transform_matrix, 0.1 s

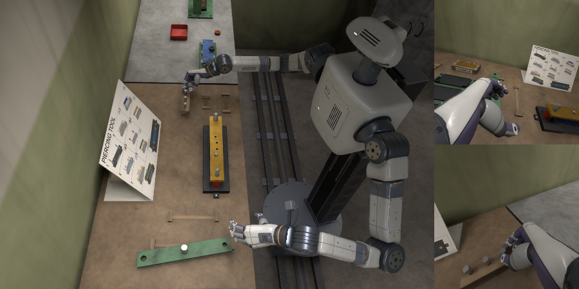R 533 -532 64, 59 41 -70, 57 -82 0, 1, tips 15 35 124, 16 59 125, 7 44 71, -10 40 63, -21 39 56. L 520 249 198, 6 -76 -65, -100 -8 0, 70, tips 15 -4 124, 21 -90 125, 4 -90 126, -13 -89 122, -28 -92 108. Base. Camera 788 676 1219, -21 -58 -79, -96 28 4
right matrix: 0.574 0.570 0.588 0.533 0.394 -0.822 0.412 -0.532 0.718 -0.005 -0.696 0.064; gripper: 0.001; thumb: 0.015 0.035 0.124; index: 0.016 0.059 0.125; middle: 0.007 0.044 0.071; ring: -0.010 0.040 0.063; little: -0.021 0.039 0.056
left matrix: 0.051 -0.997 0.063 0.520 -0.644 -0.081 -0.761 0.249 0.763 -0.002 -0.646 0.198; gripper: 0.070; thumb: 0.015 -0.004 0.124; index: 0.021 -0.090 0.125; middle: 0.004 -0.090 0.126; ring: -0.013 -0.089 0.122; little: -0.028 -0.092 0.108
base: 0.000 0.000 0.000

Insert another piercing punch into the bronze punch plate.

right matrix: 0.574 0.570 0.588 0.533 0.394 -0.822 0.412 -0.532 0.718 -0.005 -0.696 0.069; gripper: 0.000; thumb: 0.016 0.047 0.120; index: 0.017 0.048 0.121; middle: 0.007 0.044 0.069; ring: -0.010 0.040 0.060; little: -0.020 0.039 0.054
left ring: -0.013 -0.090 0.122; little: -0.028 -0.091 0.109
